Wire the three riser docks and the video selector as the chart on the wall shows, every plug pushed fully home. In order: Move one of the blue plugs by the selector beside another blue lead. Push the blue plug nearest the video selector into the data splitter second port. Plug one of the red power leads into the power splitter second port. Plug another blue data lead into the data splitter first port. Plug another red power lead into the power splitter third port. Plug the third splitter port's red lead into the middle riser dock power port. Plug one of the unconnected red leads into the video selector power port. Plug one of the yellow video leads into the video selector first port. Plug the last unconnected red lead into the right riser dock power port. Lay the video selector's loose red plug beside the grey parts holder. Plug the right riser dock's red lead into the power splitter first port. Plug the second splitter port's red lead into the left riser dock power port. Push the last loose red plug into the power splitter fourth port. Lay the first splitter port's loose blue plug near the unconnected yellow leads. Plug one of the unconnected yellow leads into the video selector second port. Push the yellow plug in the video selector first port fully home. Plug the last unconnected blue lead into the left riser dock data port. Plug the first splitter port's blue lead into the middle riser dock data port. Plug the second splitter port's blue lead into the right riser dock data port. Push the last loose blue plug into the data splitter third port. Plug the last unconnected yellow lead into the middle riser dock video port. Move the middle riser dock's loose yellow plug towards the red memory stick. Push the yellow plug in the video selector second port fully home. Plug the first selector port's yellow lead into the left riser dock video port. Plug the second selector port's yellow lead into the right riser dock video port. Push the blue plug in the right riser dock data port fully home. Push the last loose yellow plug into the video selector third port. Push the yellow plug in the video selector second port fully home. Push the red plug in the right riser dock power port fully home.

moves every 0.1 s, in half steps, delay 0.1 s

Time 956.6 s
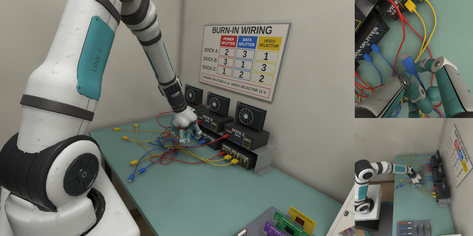C522 R526598447542588523423548458039t500528599i513498644m516522608r484522608l486499644e469476362

R547552583502478498500
R540572571
R534580551
R533578534
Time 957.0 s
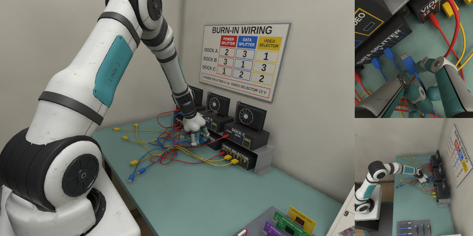C522 R535612463540588527428548450039t500528599i513498644m516522608r484522608l486499644e478489377

R526562518
R517542509
R508518503
R502504500
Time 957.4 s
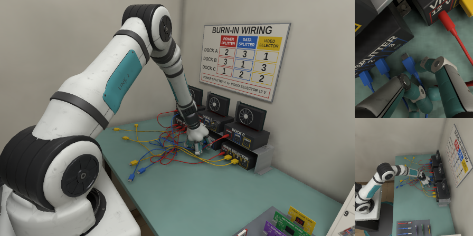C522 R539623466540588527428548451039t500528600i513498644m516522608r484522608l486499644e482497383

hold
hold
hold
R506496504504498504500
R513494509506496506500
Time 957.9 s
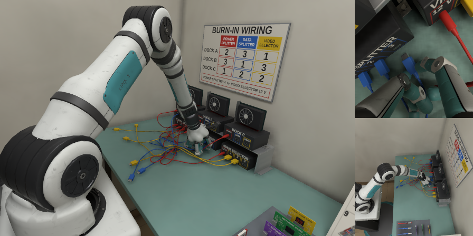C522 R539623467540587528428548451039t500528599i513498644m516522608r484522608l486499644e482497383

R513494507
R510496505502498500500
R508496503
R508498503
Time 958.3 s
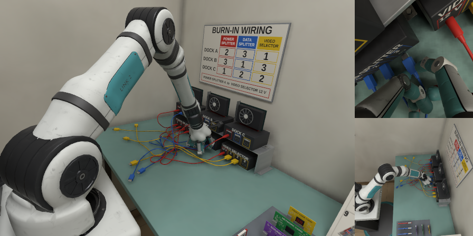C522 R542622469538587531428548450039t500528600i513498644m516522608r484522608l486499644e484498383

R506498502
R506498502
hold
hold
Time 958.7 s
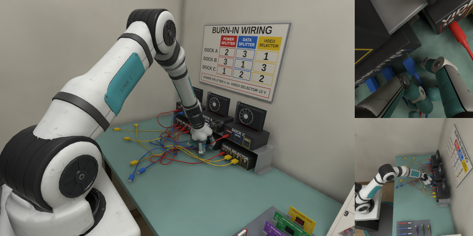C522 R543622469538587531428548451039t500528599i513499644m516522608r484522608l486500644e484498383

hold
hold
hold
R504496500
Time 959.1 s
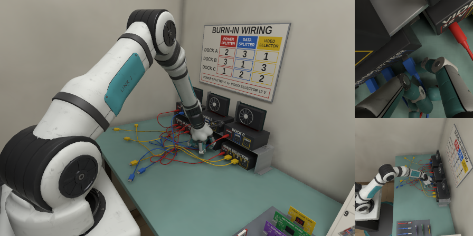C522 R543622469538587531428548451039t500528600i513499644m516522608r484522608l486500644e484498383

R504496502
R506496504
R506496504
R508494505
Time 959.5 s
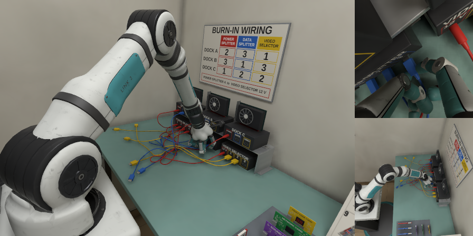C522 R544622470538588531428548451039t500528599i513501643m515522608r484522608l486502644e484499384

R510496505
R508496503
hold
hold
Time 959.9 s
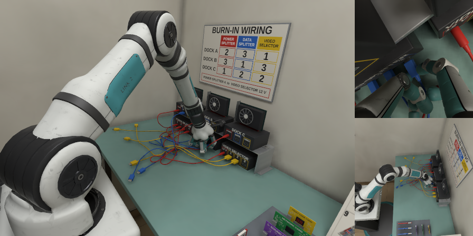C522 R544621470537588531428548450039t500528600i513502642m515522608r484522608l486503643e485499384

hold
R506498504
hold
R504496502
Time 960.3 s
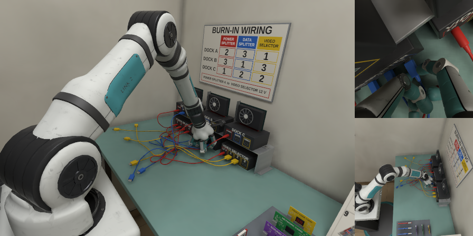C522 R545622470537588530428548450039t500528599i513503642m515522608r484522608l486504643e485499384

R500496498
hold
hold
hold
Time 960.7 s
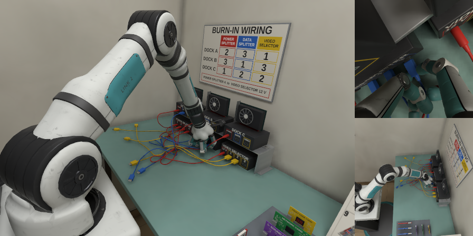C522 R544621470538587531428548450039t500528600i513502642m515522608r484522608l486503643e485499384

Ri509497500l491497500
Ri509496500l491496500
Ri509496500l491496500
Ri509496500l491495500
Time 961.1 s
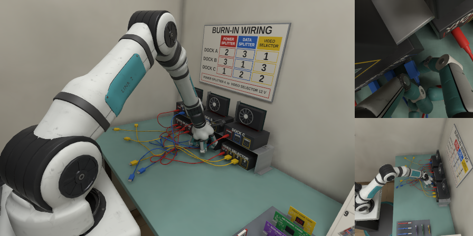C522 R545622471538587531428548451039t500528600i520499642m515522608r484522608l478500643e485499384

Ri503496502l499496502
Ri499497503l503496503
Ri495498502l506498502
Ri496499502l504499502
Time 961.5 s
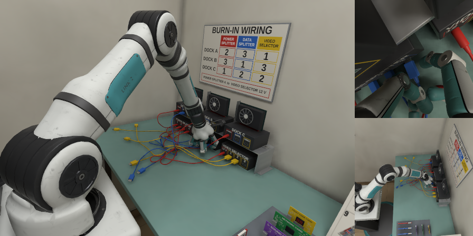C522 R545621471538587531428549451039t500528599i522495645m515522608r484522608l478495646e485499384

Ri498499502
Rl501499501
hold
Ri499500500
hold
R496498496500500498500
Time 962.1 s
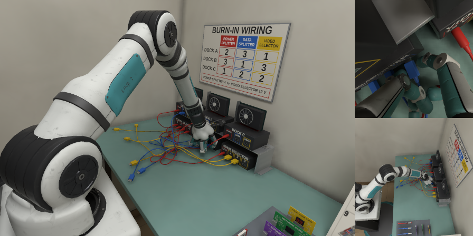C522 R545621471538587531428549451039t500528599i520494646m515522608r484522608l480494647e485499384

R489500493500500496500
R487500493502502496500
R489500493502502496500
R489502491502502494500
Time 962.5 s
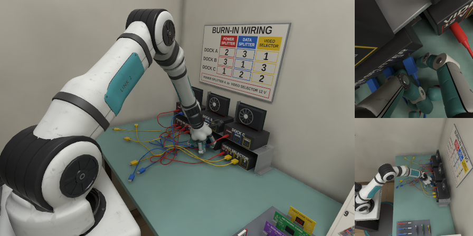C522 R542622470541586531429551451039t500528600i519494646m516522608r484522608l480494647e483498384

R489500491
R487500493500500496500
R489500493500500494500
hold
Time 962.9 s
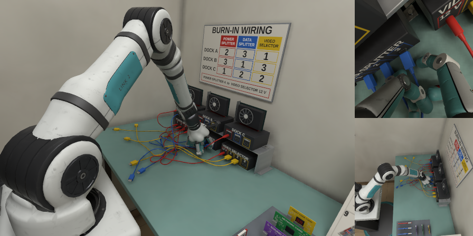C522 R540622468544584531431554452039t500528600i519494646m516522608r484522608l480494647e481497384

R498498496
hold
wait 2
R498498500
hold
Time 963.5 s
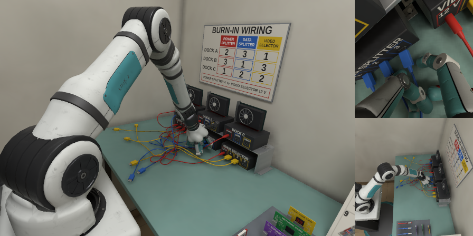C522 R540623468545584531431554452039t500528600i519494646m516522608r484522608l480494647e481497384

hold
hold
Ri491503500l509503500
hold
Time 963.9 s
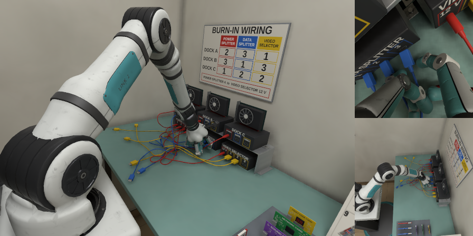C522 R540623469545584531431554452039t500528599i518494647m516522608r484522608l482494647e481497384

Ri490503499l510503499
Ri490503497l510503496
Ri492502497l509503496
Ri489502495l513504494
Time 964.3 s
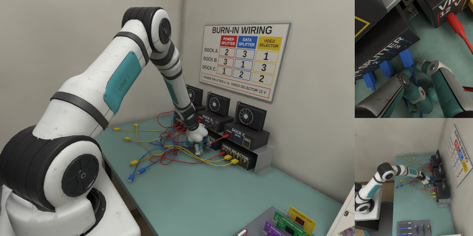C522 R540623469545584531431554452039t500528600i508498646m516522608r484522608l490497647e481497384

R500498496i486503493l515505492
Ri484503491l517505490
Ri481502488l519505487
Ri480501487l519503487
Ri480499487l520503487
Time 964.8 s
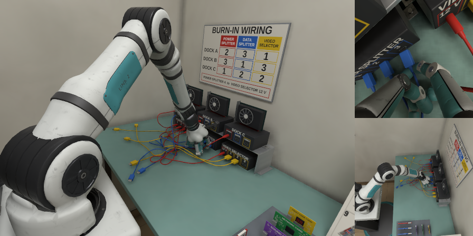C522 R540623468545584531431554452039t500528599i508499646m516522608r484522608l491498647e481497384

hold
hold
R504496496
R506496494
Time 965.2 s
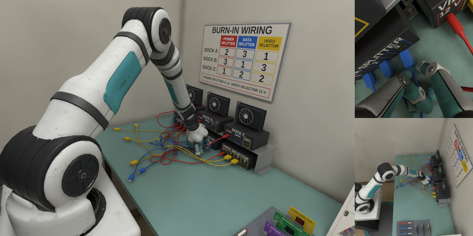C522 R540623468545584531431554452039t500528600i507499646m516522608r484522608l491498647e481497384

R499496492
R491496489
R485496485
R483492485
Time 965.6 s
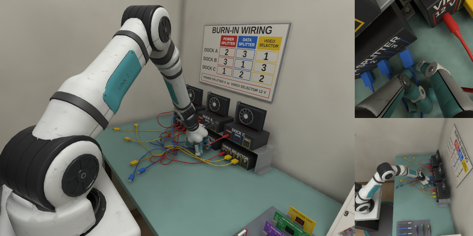C522 R539622466545584531431554452039t500528600i507499646m516522608r484522608l491498647e480496383

R483478483500500502500
R483458483498502504500
R483434483496500504500
R483414487496500504500
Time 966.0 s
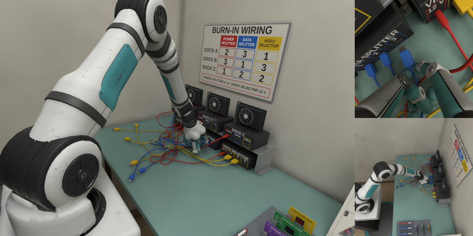C522 R535614463543585530430552451039t500528599i507499646m516522608r484522608l491498647e477489378

R482408497496500506500
R481414512496500506500
R481444536
R482478552
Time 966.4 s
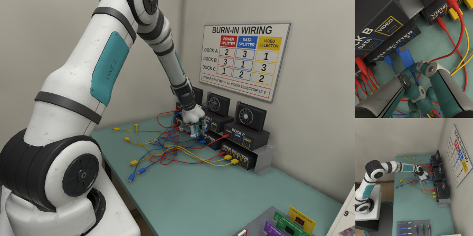C522 R531597467540587528428549450039t500528600i507499646m516522608r484522608l491498647e473483372

R490502547
R496508530
R501506512
hold
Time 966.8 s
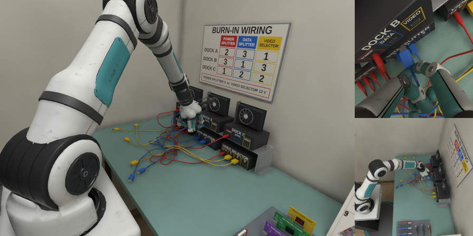C522 R530598474540588527428548450039t500528599i507499646m516522608r484522608l491498647e473487377

hold
hold
hold
R504496500504492500500
R508496499510484501500
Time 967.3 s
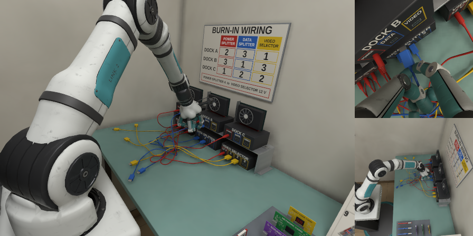C522 R530598475540587528428549450039t500528600i507499646m516522608r484522608l491498647e474487377

R512496499512482501500
R510498499512484501500
R508498503508490501500
R508498503
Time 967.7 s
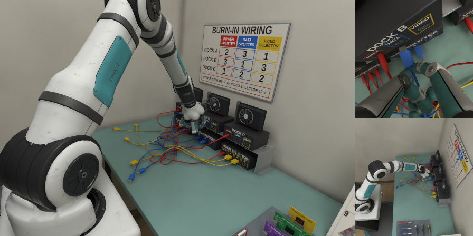C522 R532598475535585540434552446039t500528599i507499646m516522608r484522608l491498647e476486375

R506498504
R506498502
R506496502
R506496502
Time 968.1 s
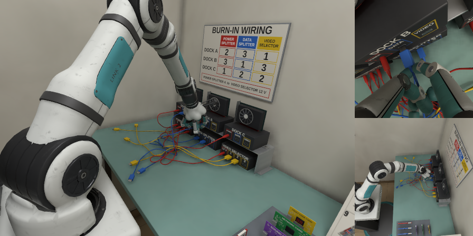C522 R533598477534585540435552445039t500528600i507499646m516522608r484522608l491498647e476487375

hold
hold
hold
R506496502
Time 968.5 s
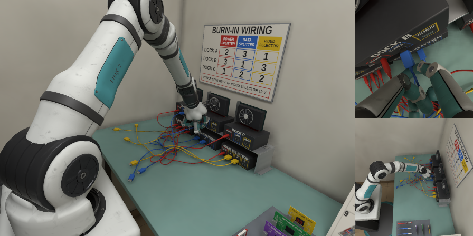C522 R534598477534585540435552445039t500528599i507500646m516522608r484522608l491499647e477487375

R510496505
R513496507
R513496507i494495497l508497496
R515496509i492491496l512494494
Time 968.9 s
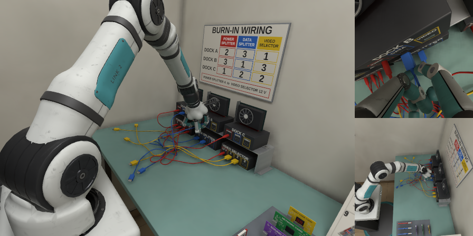C522 R535598478534585540435552445039t500528600i507504645m516522608r484522608l491503646e477488376

R517496509i490488495l515490491
R517496511i488489494l517491490
R517496511i486490493l519492489
Ri484490494l520492489
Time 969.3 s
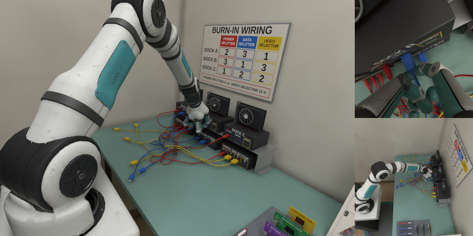C522 R536599479534585540434552445039t500528599i507504643m516522608r484522608l491503644e478489377

hold
hold
hold
R506494502
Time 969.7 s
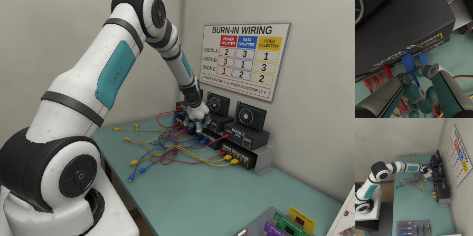C522 R537598479534585540434552445039t500528600i506505644m516522608r484522608l490503645e478489377

R498494496
R500496496
hold
hold
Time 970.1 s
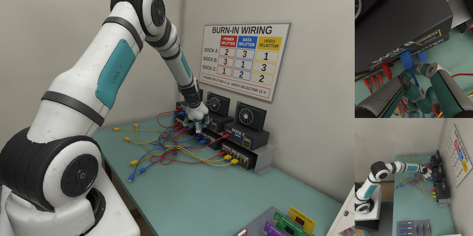C522 R536599478534585540434552445039t500528600i506500645m516522608r484522608l490499646e478488376

hold
hold
R502494500
R500494498
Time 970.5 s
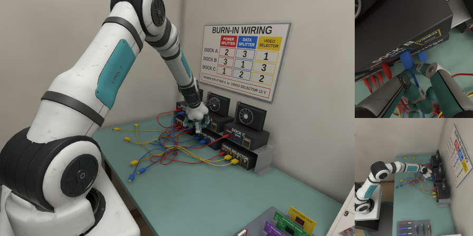C522 R535599478534585540434552445039t500528599i506499645m516522608r484522608l491498646e478488376

hold
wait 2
Ri509497501l491497501
hold
Ri509497501l491497500
